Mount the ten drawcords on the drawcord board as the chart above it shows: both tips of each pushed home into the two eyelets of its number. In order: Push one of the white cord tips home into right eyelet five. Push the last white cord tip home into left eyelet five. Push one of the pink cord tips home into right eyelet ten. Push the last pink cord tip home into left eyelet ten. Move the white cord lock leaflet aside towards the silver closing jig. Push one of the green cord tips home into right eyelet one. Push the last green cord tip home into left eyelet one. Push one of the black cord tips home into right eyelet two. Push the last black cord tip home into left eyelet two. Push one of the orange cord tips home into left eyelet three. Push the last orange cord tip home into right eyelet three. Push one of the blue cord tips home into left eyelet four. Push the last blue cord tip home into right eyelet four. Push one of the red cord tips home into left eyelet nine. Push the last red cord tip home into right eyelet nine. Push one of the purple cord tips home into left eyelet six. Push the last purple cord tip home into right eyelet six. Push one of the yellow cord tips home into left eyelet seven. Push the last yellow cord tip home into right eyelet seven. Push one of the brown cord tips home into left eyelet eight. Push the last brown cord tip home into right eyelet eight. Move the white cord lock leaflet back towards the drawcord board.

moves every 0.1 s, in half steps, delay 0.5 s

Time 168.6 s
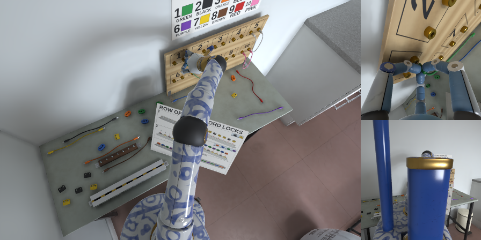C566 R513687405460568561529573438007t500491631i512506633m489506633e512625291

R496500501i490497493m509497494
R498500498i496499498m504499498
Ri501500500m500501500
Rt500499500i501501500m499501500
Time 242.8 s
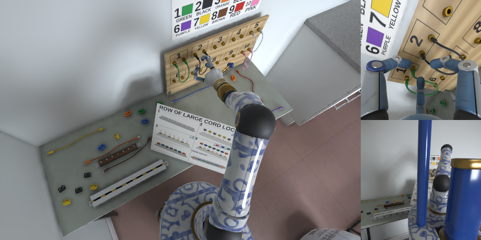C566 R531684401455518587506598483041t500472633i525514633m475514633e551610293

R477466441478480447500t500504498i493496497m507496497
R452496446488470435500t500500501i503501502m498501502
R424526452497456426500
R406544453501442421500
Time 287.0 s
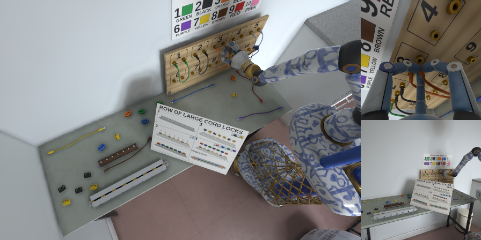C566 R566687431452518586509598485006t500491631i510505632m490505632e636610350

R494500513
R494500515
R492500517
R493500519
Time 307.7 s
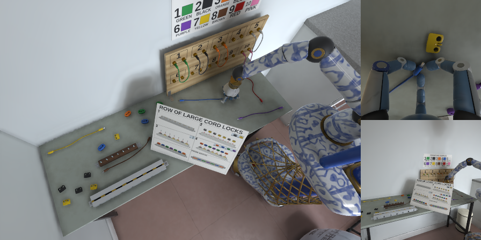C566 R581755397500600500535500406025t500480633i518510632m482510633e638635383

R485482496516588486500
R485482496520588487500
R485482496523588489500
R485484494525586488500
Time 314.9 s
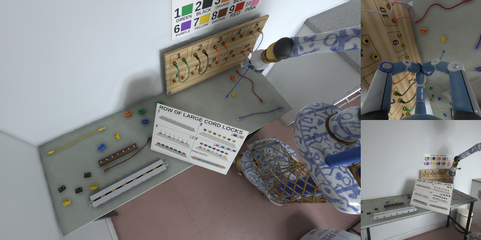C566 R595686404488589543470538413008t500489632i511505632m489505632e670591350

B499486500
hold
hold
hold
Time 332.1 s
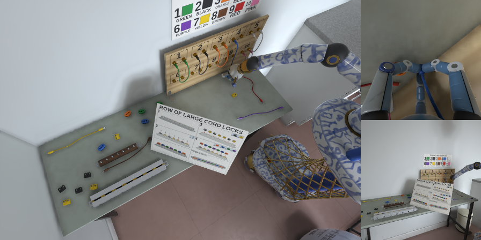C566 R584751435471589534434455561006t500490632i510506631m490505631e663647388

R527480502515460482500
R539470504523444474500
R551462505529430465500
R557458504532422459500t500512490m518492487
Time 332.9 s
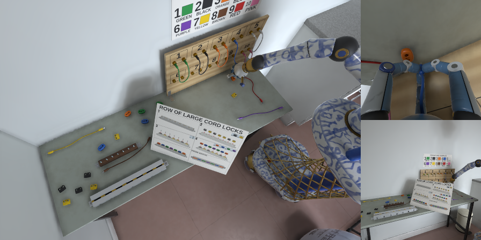C566 R593745436472588538410463521006t500490632i510506631m490505631e668637389

R508396499553424460500e521428452
R498384498557426461500
R492382497561430461500
R490388497565436460500
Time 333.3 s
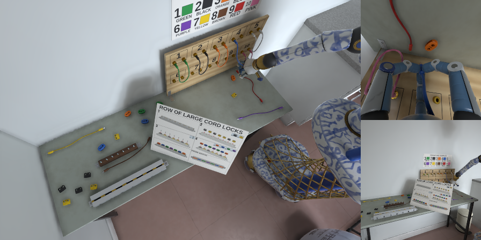C566 R603733437473585546410494458006t500490632i510505632m490505632e674623386

R484406500569446460500
R478426503571454461500
R470446504572464465500
R469460507572472469500
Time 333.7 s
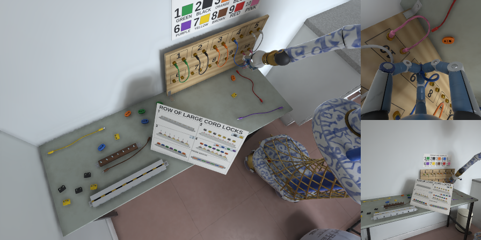C566 R603710437465571561449540424006t500490632i510505632m490505632e679608375

R469472511565480476500
R472480514554488484500
R478486517538494494500
R485490518522498501500
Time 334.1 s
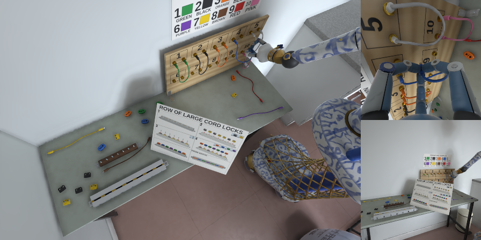C566 R599693438457547577493583445006t500490632i510505632m490505632e678604367

R492494515510500503500
R496498511
hold
hold
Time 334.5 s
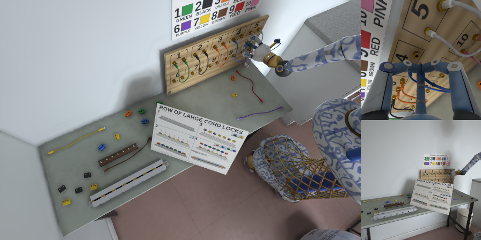C566 R593687441452522585509598481006t500490632i510505632m490506632e670611365

hold
Rt500512489i482492485m517493486
hold
hold
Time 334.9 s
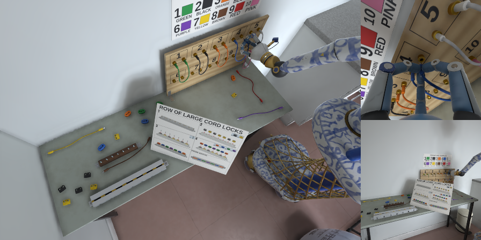C566 R592686444452517586509599485006t500490632i510505632m490506632e669613366

hold
hold
R501500504
R501502506
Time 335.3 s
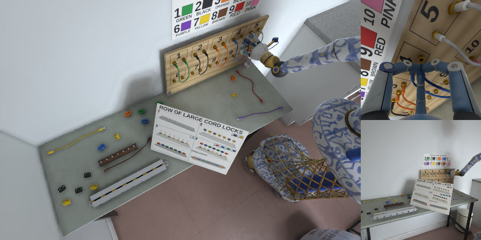C566 R592686444452517586508599485006t500491632i510506632m490506632e669613366

R499502510
R497502510
R497502510
R496500511
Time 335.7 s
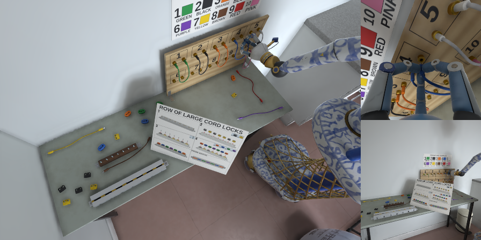C566 R592686444452517586508599485006t500491632i510506632m490506632e669613366

R496498511
R496500511
R496500513502502500500
R494500515
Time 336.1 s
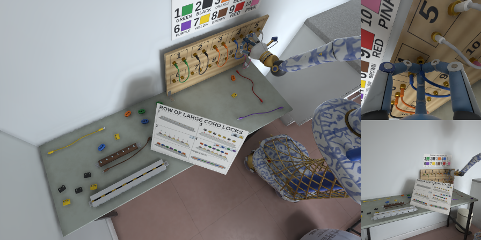C566 R591687446452517586508599485006t500491632i510506632m490506632e668614367

R494498517
R495498519
R493500519500500500500
R493500519t500511491i482491487m518492488
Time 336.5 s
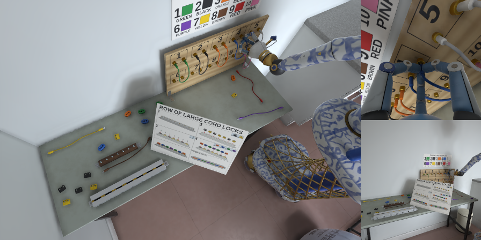C566 R590687448453517586508599485006t500491631i510506631m490506631e668615368

hold
Rt500511492i482489486m518489486
hold
hold
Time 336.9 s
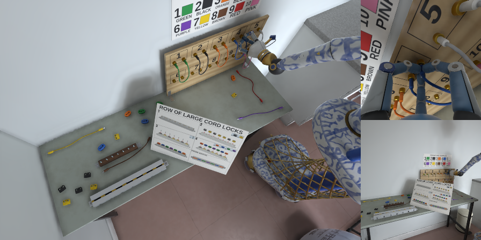C566 R589687449453517586509599485006t500491631i510506631m490507631e667616368

Rt500508493i485491488m515491488
R497498510t500498498i496497495m504497495
R499498508t500485502i509505501m490505501
R501498506t500481504i514508502m485508502
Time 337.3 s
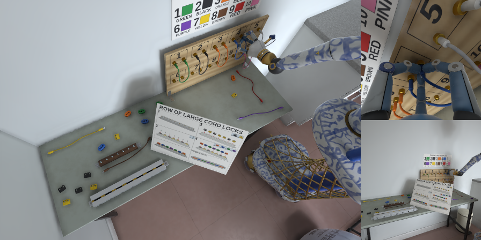C566 R589687449453517586509599485006t500491630i510506631m490507631e667616368

R502496500t500481505i517510504m484510504
R503500492t500491502i510506502m490506502
R504500485t500497500m496502501
R510500482
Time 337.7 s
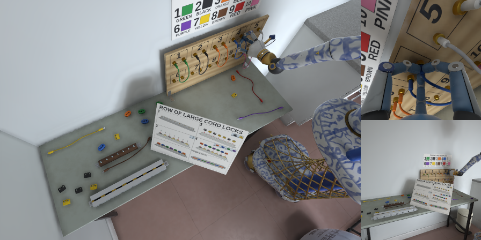C566 R589687450453517586509599485009t500488630i511506629m489506629e667616369

R515498476t500501499i499500500m501500500
R520498469
R525492464
R529486465498500500500
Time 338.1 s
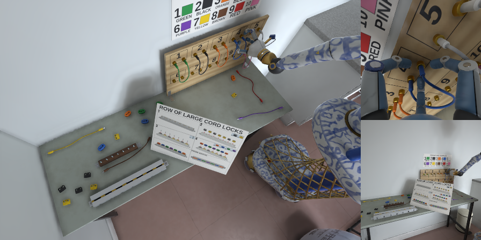C566 R590687449453517587509599486043t500470634i526515633m474515633e667615368

R527484476498500498500
R522486487498500498500
R513492494
hold
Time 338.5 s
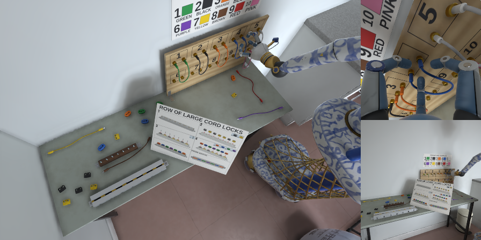C566 R594686442453517586509599486042t500471633i525515633m475515633e669612365

hold
hold
hold
hold
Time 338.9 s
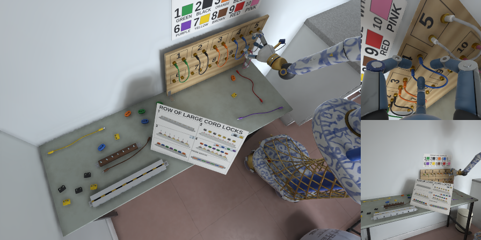C566 R598684438452518586509598484042t500471633i525515633m475515633e673607363

hold
R500498502
hold
hold
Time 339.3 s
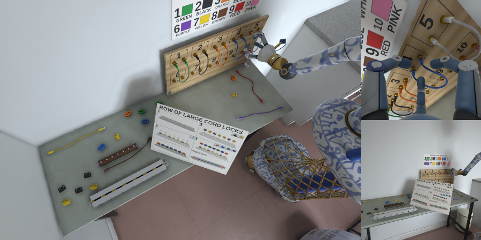C566 R598684438452518586509598484042t500471633i525515633m475515633e673607363

hold
hold
hold
R502498500493502505500t500504500i497498500m503497500
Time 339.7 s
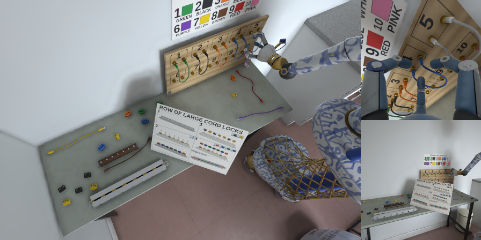C566 R598683439453518586509598484042t500471633i525515633m475515633e673607363

R502494502482504513500t500505500i496497500m504497500
R507490503465510525500t500505500i496497500m504497500
R508484503451516538500t500504500i496497500m505497500
R511480504438524545500i496498500
R511476506431530551500t500498500i499500500m501500500
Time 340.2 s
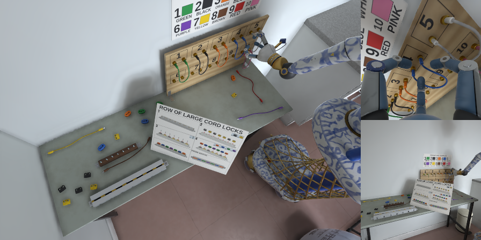C566 R599683439453519586508598482041t500472633i524514633m476515633e673606363

R511476506427538551500t500502498i494497497m506497497
R511476504426544549500t500501500i499499500m501500500
R510480503428548547500t500504498i495497497m505497497
R512486502431554542500t500508496i491495494m509494494
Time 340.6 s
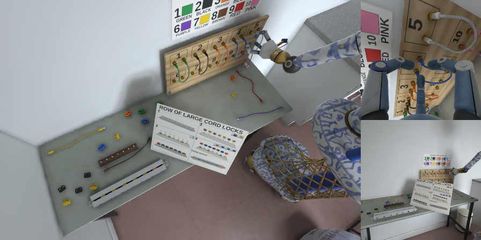C566 R600681439456536582480586452029t500478633i520511633m481511633e681601364

R517504493432556534500t500501501i501501501m498501501
R522526483435556526500i504502503
R528550472438556517500t500496503
R533570463441556511500
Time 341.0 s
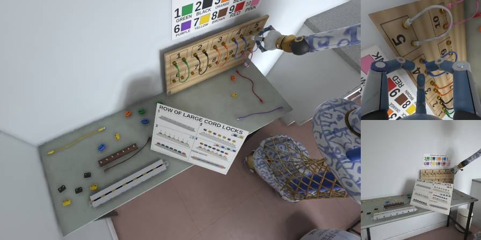C566 R602677440462561570437538432023t500479632i516509631m484510632e689596366

R534582459444556504500
R536590456445556500500
R538592454449556495500e486538544
R538592454450558491500
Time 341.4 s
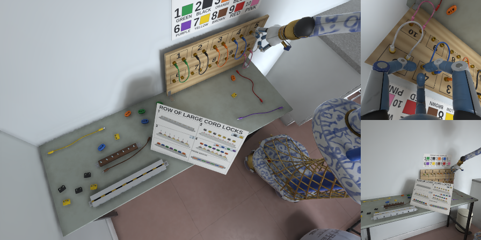C566 R607681436473582550409495458023t500480633i517510632m483510632e692597373

R538592454454560487500
R540592454455562480500
R538590454458562476500
R536590456460560474500
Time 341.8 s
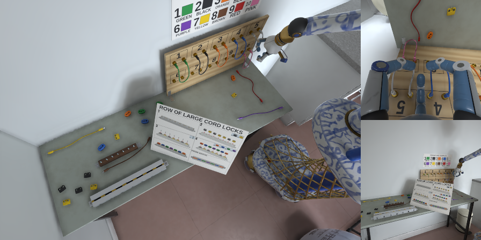C566 R614699426486596524401485502025t500480633i518510633m482510633e690603380

R536590456463560471500
R536588456467558466500
R531578461473550466500
R525566466477542469500
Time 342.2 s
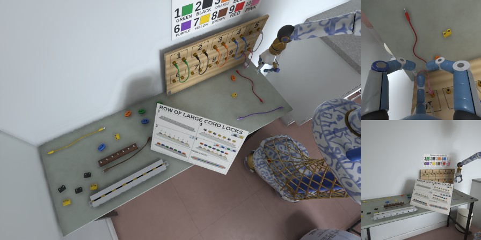C566 R622718416503600494412505548025t500479633i518510633m482510633e684614388

R519548477485530478500
R514530484492518485500
hold
R502502498498502498500
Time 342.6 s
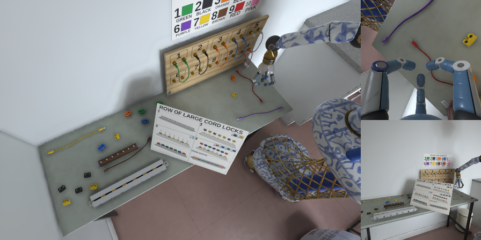C566 R630736406517593467443537573025t500479633i518510633m482510633e677630395

hold
hold
R503510493
R508520485498500498500
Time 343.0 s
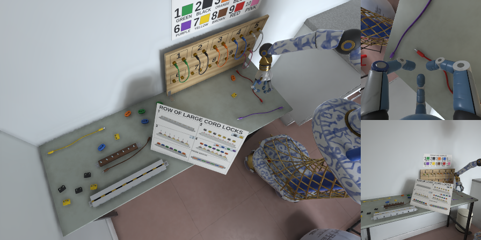C566 R633743402523587457460549578025t500479633i518510633m482510633e674638397

R512534474493500497500
R514542470493500497500
R510540474494502499500
R509532480
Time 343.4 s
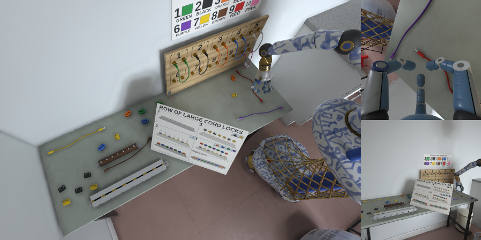C566 R633743402522587456460549578025t500479633i518510633m482510633e674638397

R506526487498500500500
R503522493
R502514498
R502510498
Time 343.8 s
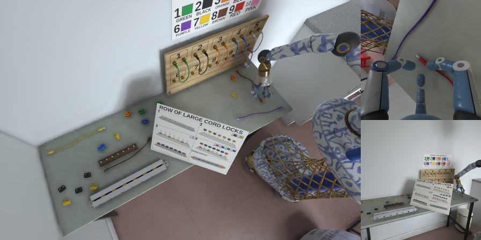C566 R635751396524585452462553575025t500479633i518510633m482510633e673643398

hold
Rm500501501
Ri500501501
Ri500502501
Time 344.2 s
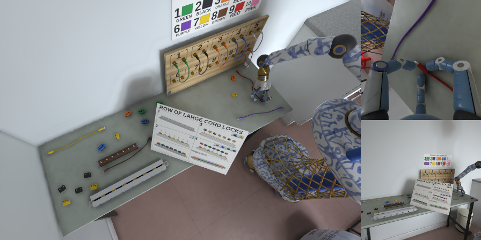C566 R636756394524584451462554575025t500479633i518510632m482510632e673645398

Rt500503500i498500501m502500501
Rt500505500i496499501m504499501
R502506498t500505500
Rt500505500i496498501m504499501
Rt500504500i495498500m504499500
Rt500504500m505499500
Rt500499500i495498500m505499500
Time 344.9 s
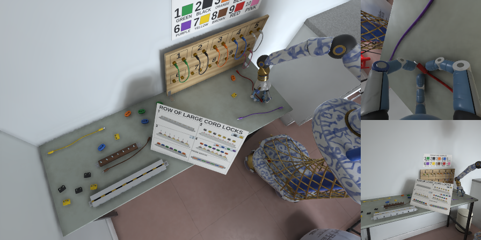C566 R636756394524584452462554575021t500482633i516509632m483509632e673645398

Ri500501500m505499500
Rt500499500i499500499m500501500
Rt500503499i496500498m503500498
Rt500505497i493498496m505499496
